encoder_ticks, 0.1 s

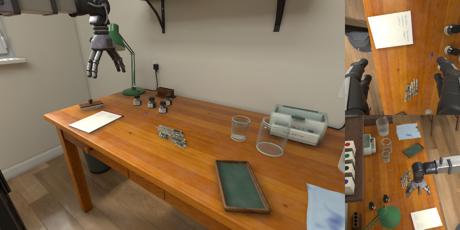R joints -92 80 51 0 -90 2, 30 611 246, 0 0 -100, 0 100 0, 126, tips 18 -74 147, 18 74 147, -18 74 147, -18 -74 147. Torso joints 912. Camera 727 137 392, -54 74 -41, 81 59 -1
1002,80,51,2048,1024,2070,126,18,-74,147,18,74,147,-18,74,147,-18,-74,147,912

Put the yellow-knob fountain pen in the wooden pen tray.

1002,80,51,2048,1024,2070,126,18,-74,147,18,74,147,-18,74,147,-18,-74,147,912
